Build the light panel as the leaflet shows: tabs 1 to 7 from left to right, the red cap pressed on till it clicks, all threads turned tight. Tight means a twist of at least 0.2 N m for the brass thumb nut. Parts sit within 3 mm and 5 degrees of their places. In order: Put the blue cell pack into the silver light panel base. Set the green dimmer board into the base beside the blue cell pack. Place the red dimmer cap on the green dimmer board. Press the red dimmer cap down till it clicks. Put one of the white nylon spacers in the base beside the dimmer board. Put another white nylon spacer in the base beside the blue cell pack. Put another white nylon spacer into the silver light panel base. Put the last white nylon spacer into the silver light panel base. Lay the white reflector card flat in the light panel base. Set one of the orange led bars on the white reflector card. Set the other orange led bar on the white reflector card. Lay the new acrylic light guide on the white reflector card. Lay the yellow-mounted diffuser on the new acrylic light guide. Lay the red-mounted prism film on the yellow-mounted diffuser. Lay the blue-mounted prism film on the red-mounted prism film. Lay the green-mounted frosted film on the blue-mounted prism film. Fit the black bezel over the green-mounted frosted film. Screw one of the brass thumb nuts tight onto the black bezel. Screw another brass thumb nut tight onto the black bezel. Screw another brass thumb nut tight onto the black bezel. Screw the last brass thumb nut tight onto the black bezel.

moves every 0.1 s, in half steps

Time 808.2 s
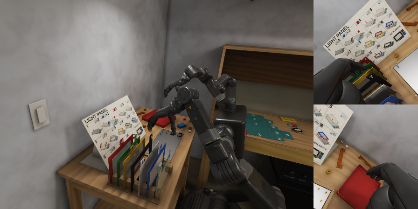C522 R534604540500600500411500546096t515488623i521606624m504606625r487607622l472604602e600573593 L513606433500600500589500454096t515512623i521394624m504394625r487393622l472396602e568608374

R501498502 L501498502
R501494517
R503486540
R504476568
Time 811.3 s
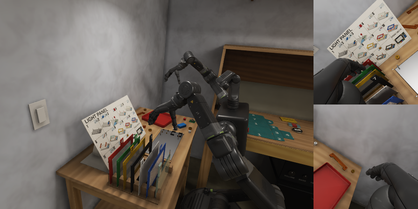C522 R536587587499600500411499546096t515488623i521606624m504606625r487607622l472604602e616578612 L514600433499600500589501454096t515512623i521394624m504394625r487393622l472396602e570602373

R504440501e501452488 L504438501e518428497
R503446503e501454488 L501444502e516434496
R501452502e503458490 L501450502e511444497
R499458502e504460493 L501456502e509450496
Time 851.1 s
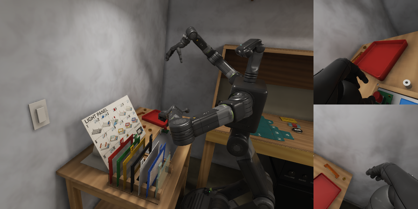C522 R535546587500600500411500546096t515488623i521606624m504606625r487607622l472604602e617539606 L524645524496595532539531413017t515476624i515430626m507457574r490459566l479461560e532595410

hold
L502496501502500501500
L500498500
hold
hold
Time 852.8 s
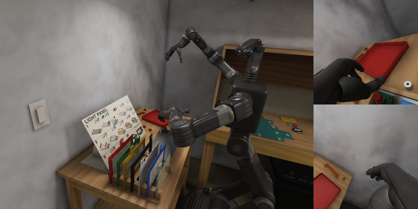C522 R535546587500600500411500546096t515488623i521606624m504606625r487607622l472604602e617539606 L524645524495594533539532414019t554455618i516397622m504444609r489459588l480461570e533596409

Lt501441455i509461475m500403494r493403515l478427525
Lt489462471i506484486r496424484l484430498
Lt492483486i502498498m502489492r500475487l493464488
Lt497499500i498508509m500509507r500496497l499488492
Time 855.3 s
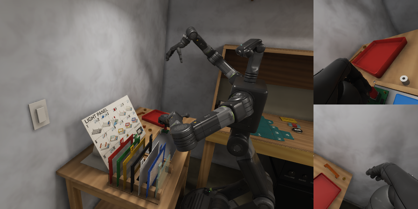C522 R535546587500600500411500546096t515488623i521606624m504606625r487607622l472604602e617539606 L524652524494593535540534415000t521456580i517452625m506456574r490460566l477461560e534601409

L502528499i500498501
L502532499i500501500
L502538499
L502540499
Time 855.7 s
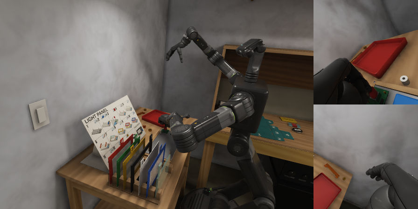C522 R536546587500600500411500546096t515488623i521606624m504606625r487607622l472604602e617539606 L524652524494593537539536415000t521456580i517452624m506456574r490460566l477461560e535602409

L501542498
L501544498
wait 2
L502546499i500499500
hold
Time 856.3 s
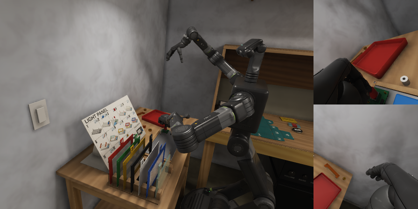C522 R536546587500600500411500546096t515488623i521606624m504606625r487607622l472604602e617539606 L524652524493593537539537416000t521456580i517452624m506456574r490460566l477461560e535602409

hold
Li500498501
L501548496i499497501
Li500498501
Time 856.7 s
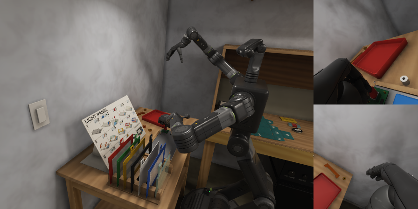C522 R536546587500600500411500546096t515488623i521606624m504606625r487607622l472604602e617539606 L524652524493593537539537416000t521456580i517452625m506456574r490460566l477461560e535602409

L501548496i500500499
L501548498i500499500
Li500501500
L501550496i499496501
Li500497501
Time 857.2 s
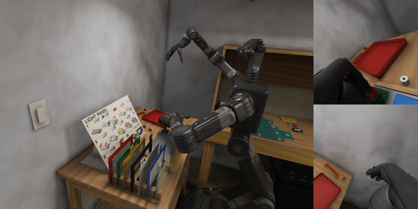C522 R536546587500600500411500546096t515488623i521606624m504606625r487607622l472604602e617539606 L524652524493592537539537416000t521456580i517452625m506456574r490460566l477461560e535602409

Li500499500
Li500502499
hold
Li501504499
Li501504499
Li501505498
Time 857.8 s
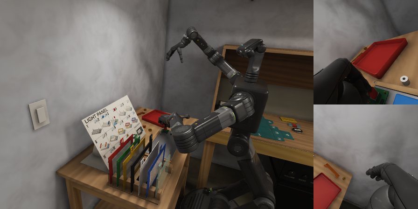C522 R536546587500600500411500546096t515488623i521606624m504606625r487607622l472604602e617539606 L524652524493592538539537416000t521456580i517452624m506456574r490460566l477461560e535602408

Li500503499
Li501506497
L501548496i501504498
Li501505498
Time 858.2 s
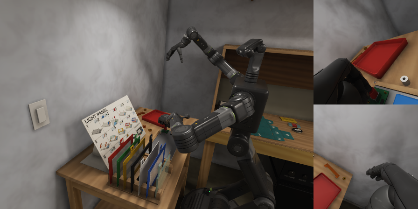C522 R536546587500600500411500546096t515488623i521606624m504606625r487607622l472604602e617539606 L524652524493592537539537416000t521456580i517452624m506456574r490460566l477461560e535602409

Li502509497
L504546495i501504498
Li501508497
Li501510496
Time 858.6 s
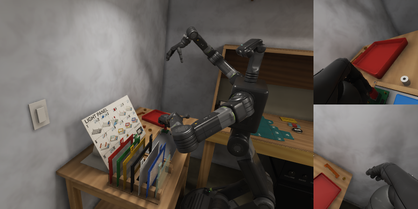C522 R536546587500600500411500546096t515488623i521606624m504606625r487607622l472604602e617539606 L524652524493593537539537416000t521456580i517453624m506456574r490460566l477461560e535602409

Li501508496
Li502511495
Li502510495
L504548493i502513494
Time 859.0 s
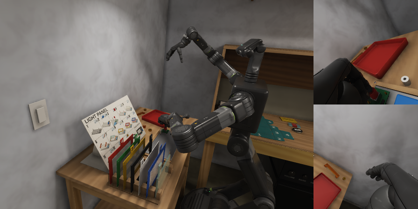C522 R536546587500600500411500546096t515488623i521606624m504606625r487607622l472604602e617539606 L523652524493593537539537416000t521456580i518454624m506456574r490460566l477461560e535602409

Li502513494
L506548493i502513494
Li502512494
Li502510495
hold
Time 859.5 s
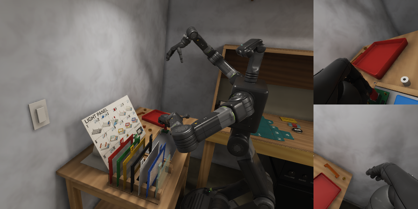C522 R536546587500600500411500546096t515488623i521606624m504606625r487607622l472604602e617539606 L524652525493593537539537416000t521456580i518455623m506456574r490460566l477461560e535602409

Li502511495
hold
hold
L504546493i502509495
Li502510495
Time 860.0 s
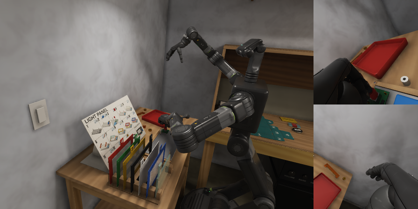C522 R536546587500600500411500546096t515488623i521606624m504606625r487607622l472604602e617539606 L524652525493593537539537416000t521456580i518455624m506456574r490460566l477461560e535602409

Li502508496
hold
R496496501 L503542490
R498472501 L506524493i500509496
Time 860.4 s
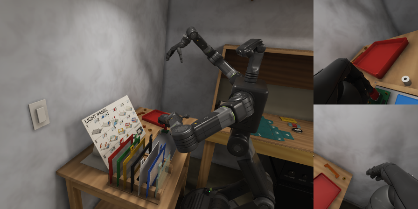C522 R536546587500600500411500546096t515488623i521606624m504606625r487607622l472604602e617539606 L523652524493593537539537416000t521456580i520456623m506456574r490460566l477461560e535602409

R498442501 L505500495i499509495
R498414501 L504472495495496496500i500510495
R501402498 L501444490496492499500i499508496
R505404495 L495428467496470501500i499496502
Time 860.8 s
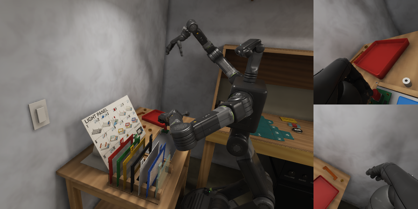C522 R534532588500600500411500546096t515488623i521606624m504606625r487607622l472604602e615531599 L523647523494594534542533415000t521456580i519464619m506456574r490460566l477461560e534599408

R507420496 L487432440492446498500i499495503e509480475
R504452499 L483448420490428497500i498493503e510490478
L475460416490422497500i499493503e504492495
L472472420488418497500i499495502e493500509
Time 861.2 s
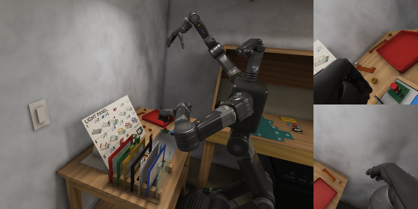C522 R535521587500600500411500546096t515488623i521606624m504606625r487607622l472604602e613525592 L520637509484596524574528438000t521456580i518456623m506456574r490460566l477461560e536596404

L465470426488416497500
R503500503 L456470436489416495500
L447470446491416495500
L437472460493416494500
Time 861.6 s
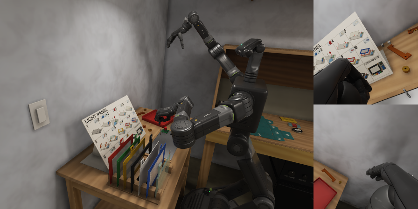C522 R535521587500600500411500546096t515488623i521606624m504606625r487607622l472604602e613525592 L511631496478597507596523485000t521456580i517452624m506456574r490460566l477461560e532597410

L427474471493418494500e468496578
L416474483494418492500e462464583
L408476493494418490500e458414584
L405474497496418491500e463390587
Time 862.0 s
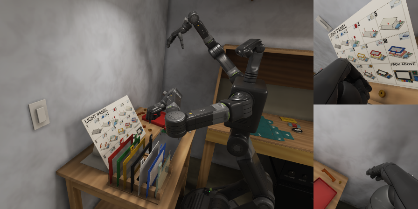C522 R535521587500600500411500546096t515488623i521606624m504606625r487607622l472604602e613525592 L497628491482598495593518531000t521456580i517452624m506456574r490460566l477461560e526590425

L410476496498422493500e475402589
L431498495499438498500e488442573
L455520496499460498500e494474550
L480524497500480500500e497494526
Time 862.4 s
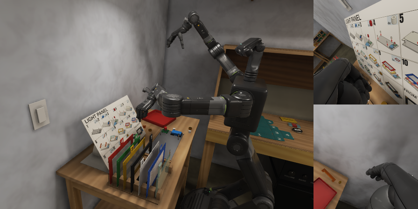C522 R535521588500600500411500546096t515488623i521606624m504606625r487607622l472604602e614525593 L482626490491599487570515570000t521456580i517452624m506456574r490460566l477461560e522577439

L492512498
hold
L502498499
hold
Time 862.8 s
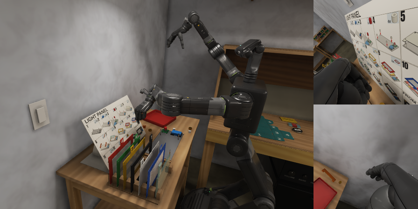C522 R535521587500600500411500546096t515488623i521606624m504606625r487607622l472604602e613525592 L480628490492599487566515574000t521456580i517452624m506456574r490460566l477461560e522577440

B500500496
B500500485
B500500469
B500500453
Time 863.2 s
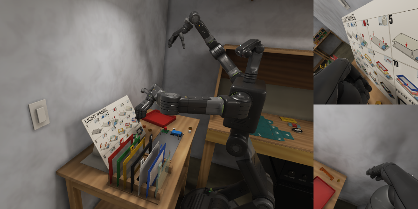C522 R539521591500600500413500549096t515488623i521606624m504606625r487607622l472604602e617526593 L480628496492599487569515571000t521456580i517452624m506456574r490460566l477461560e520577445

B500500441
B500500433
B500500429
B500500429
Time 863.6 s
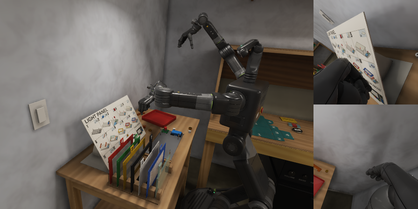C522 R559521607500600500424500565096t515488623i521606624m504606625r487607622l472604602e637526594 L483628525489599489581515557000t521456580i517452624m506456574r490460566l477461560e513577467

B500500434
B500500442
B500500455
B500500470
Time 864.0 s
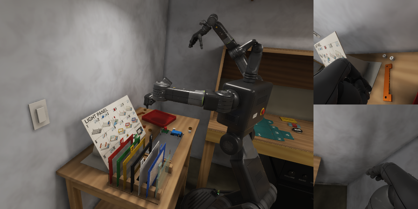C522 R580521618500600500436500577096t515488623i521606624m504606625r487607622l472604602e654526591 L491628550488599490589515542000t521456580i517452624m506456574r490460566l477461560e510577488

B500500487
hold
hold
Lt500500501i500497501 B500500499
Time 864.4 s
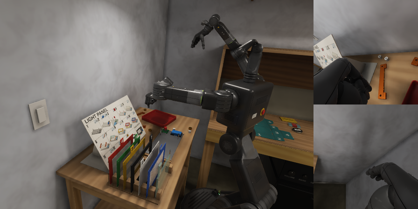C522 R583521619500600500438500578096t515488623i521606624m504606625r487607622l472604602e656526591 L492628553487599491590515540000t521456580i517452624m506456574r490460566l477461560e510577490

Lt500500513i499484504m500499509
Lt497515535i500465504m499490530
Lt495542542i503458502m499462547l501500500
Lt495553528i506458496m500447540
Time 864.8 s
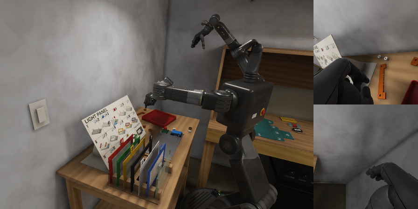C522 R583521619500600500438500579096t515488623i521606624m504606625r487607622l472604602e656526591 L493628554487599491590515540020t518469615i517423629m505446606r490460566l478461560e510577491

Lt498538510i505473496m501451520l501500500
Lt499520499i504484496m501471503
Lt500508498m501487499
hold
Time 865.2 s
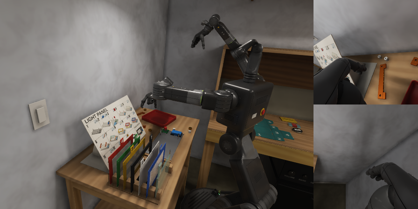C522 R583521619500600500438500579096t515488623i521606624m504606625r487607622l472604602e656526591 L493628554487599491591515540096t515510624i523397625m506396626r490460566l478461560e510577491

hold
hold
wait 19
Lt499489502i500505501m500505500
Lt499484501i500510500m500511500
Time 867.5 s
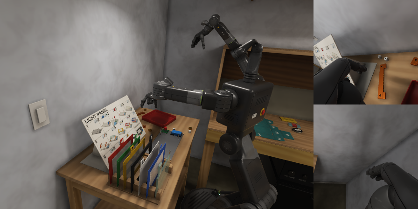C522 R583521619500600500438500579096t515488623i521606624m504606625r487607622l472604602e656526591 L493628554487599491591515540093t515507624i523401626m506397625r490460566l478461560e510577491

Lt500485501i501509500m500512500
Lt500489500i501505499m500512500
Lt500495500i500507499m500512500
Lt500496500i500499500m500500499
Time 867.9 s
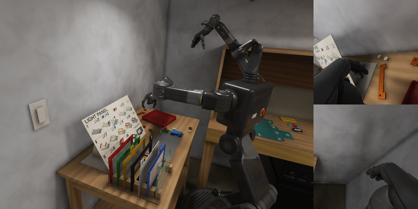C522 R583521619500600500438500579096t515488623i521606624m504606625r487607622l472604602e656526591 L493628554487599491590515540066t515493625i524411626m506413625r490460566l478461560e510577491

Lt500492500i500502500m500501500r500500499l501500499
Lt500498500i500502500m500503500r499500500l501500500
Li500503500
Lt500502500i500503500m500504500
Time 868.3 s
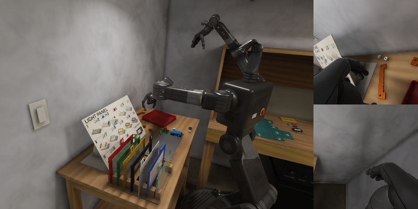C522 R583521619500600500438500579096t515488623i521606624m504606625r487607622l472604602e656526591 L493628554487599491591515540061t515490625i524413626m506416625r490460566l479461559e510577491

Li500503500
hold
Lt500499500i500499500m500501500
Lt500493500i500501500m500504500r500500499l500500499
L488502505t500496500i500504500m500505500r501500500l500500501e502496507
L463512515t500492500i500510500m500509500l500500501e506486514
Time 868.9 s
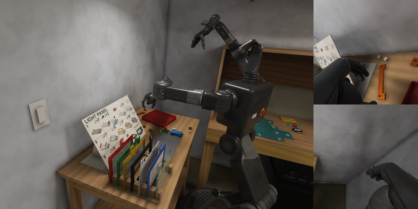C522 R583521619500600500438500579096t515488623i521606624m504606625r487607622l472604602e656526591 L491629554487599491590515540052t515486625i524417626m506420625r490460566l479461560e510577491

L435520525t500490500i500511500m500512500e510494524
L412526534502500501500i500512500m500505500e514504531
L400536532t500497500i500506500m500505500l500500499
L393536526504500501500i500502500m500501500
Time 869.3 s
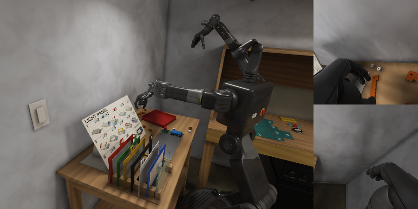C522 R583521619500600500438500579096t515488623i521606624m504606625r487607622l472604602e656525591 L474635561488599491590515540034t515478625i524429626m506429625r491460566l479461560e513577496

L393538505t500496499i500503499m500505499r499500499
L395540481t500498500i500502500m500501500r499500500
L402540456503502503500t500496499i500503499m500502499
L410538434t500501500i500500501m500499500
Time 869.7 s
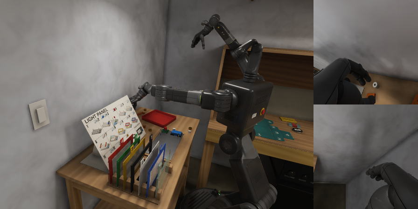C522 R583521619500600500438500579096t515488623i521606624m504606625r487607622l472604602e657525591 L454643557487599493591514540028t515475624i524432625m506432625r490460566l478461559e515583499

L419538419i500499500
L426536415502500501500t500501500i500499500
L441540430
L461548452502500501500
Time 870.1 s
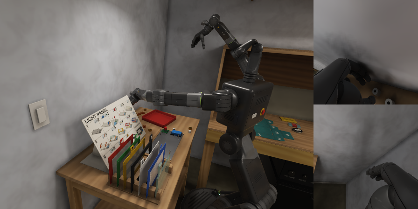C522 R583521619500600500438500579096t515488623i521606624m504606625r487607622l472604602e657525591 L440651542488599494591514540029t515476624i523433625m506431625r490460566l478461559e511587490

L482542474
L491524489
L495508496i501496500
Li502495501
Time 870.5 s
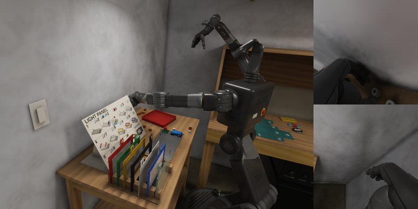C522 R584521619500600500438500579096t515488623i521606624m504606625r487607622l472604602e656525591 L439655541486599494590515540028t515475624i522435625m506431625r490460566l478461559e511590489

Li502494501
Li502493501
hold
L496504499i502493500
L494518500500500494500
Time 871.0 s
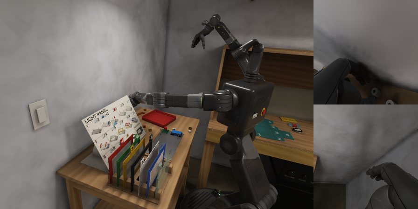C522 R584521619500600500438500579096t515488623i521606624m504606625r487607622l472604602e656526591 L439655540485599494590516540029t515475624i523433625m506431625r490460566l478461559e511590489

L492534500i503492500
L489542501
L491538502500502494500t500498500i502498501m500502500
L491526502t500496501i501502501m500504501
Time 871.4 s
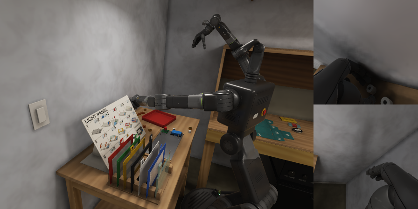C522 R585521619499600500438500579096t515488623i521606624m504606625r487607622l472604602e656525591 L439662540486599495590515541027t515475624i523434625m506431625r490460566l478461559e513594492

Li501503500m500504500
L495506503498502493500t500496500i501504500m500505500
Lt500494500i501503501m500505500
Lt500494500i501502501m500505500
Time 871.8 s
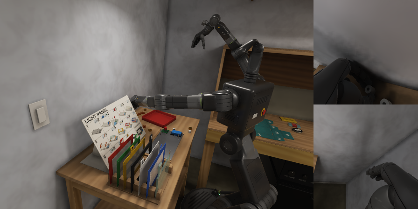C522 R584521619500600500438500579096t515488623i521606624m504606625r487607622l472604602e656526591 L438662540488599495590513541016t515471625i523441626m506438625r490460566l478461559e514595493

Lt500494500i501504500m500505500
Lt501500500i501500500m500505500
Lt501500499m500505500
Lm500505500
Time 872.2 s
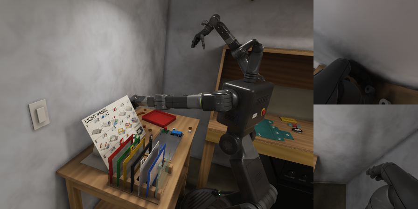C522 R584521619500600500438500579096t515488623i521606624m504606625r487607622l472604602e656526591 L438662540489599494591513540012t514470625i523443626m506443626r490460566l478461559e514595493

Lm500505500
Lt501495499i500502499m500501499
Lt502489498i500504499m500502498r500499498l501500499
Lt502485496i499506498m500504497r500500497l501500497
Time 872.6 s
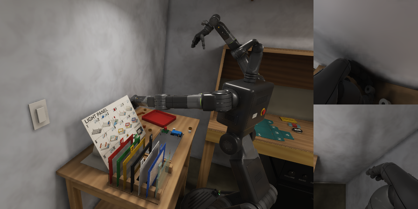C522 R584521619500600500438500579096t515488623i521606624m504606625r487607622l472604602e656525591 L438662540488599494591513540010t514469624i524443626m506445625r490460565l479461559e514595493

Lt502485496
Li499507497r500500497l501500497
Lr500500497
Lm499505498l501499498
Lr500499497l500500498
hold
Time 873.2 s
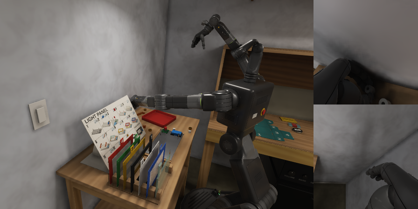C522 R584521619500600500438500579096t515488623i521606624m504606625r487607622l472604602e656525591 L438663540489599495591513540009t514468624i524443625m506446625r490460560l479460554e514595493

L501486502r500499497l500500498
L503460503e491472489
L523440513500504500500e478456473
L555434526500508500500t503486496m500503498r500499498l500499499
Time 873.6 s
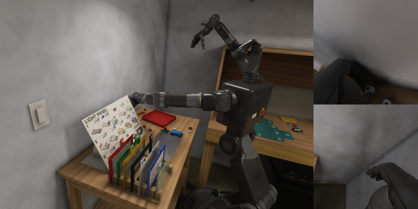C522 R583522619500600500438500579096t515488623i521606624m504606625r487607622l472604602e656526591 L439657541488599495591513539009t514468624i524443625m506446625r490459558l479460553e512591491

L587450537498512499500
L604466543500514500500i498509497r500499499l500499499
L611478548500516500500
L611484548501516498500e499488504
